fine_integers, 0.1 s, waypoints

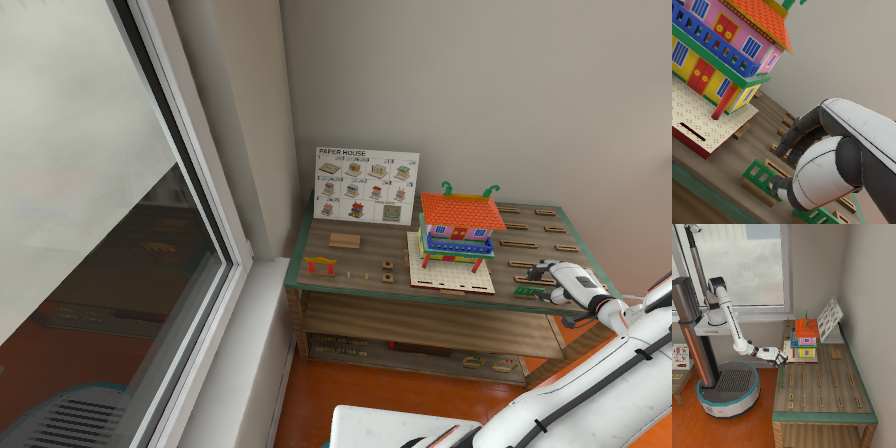R 600 -420 832, 39 4 -92, 92 9 39, 29, tips 21 51 176, 31 101 178, 6 101 178, -14 57 94, -30 55 85. Base. Camera 23 163 1615, 71 8 -70, 11 -99 0
59972,-41995,83169,19085,21121,4302,2912,2070,5068,17608,3138,10104,17803,586,10115,17769,-1401,5699,9409,-3042,5538,8501,0,0,0

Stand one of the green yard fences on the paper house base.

59968,-41996,83168,19083,21122,4301,2419,2170,5868,17508,2938,10504,17803,519,10254,17767,-1404,5700,9413,-3012,5540,8512,3,11,7
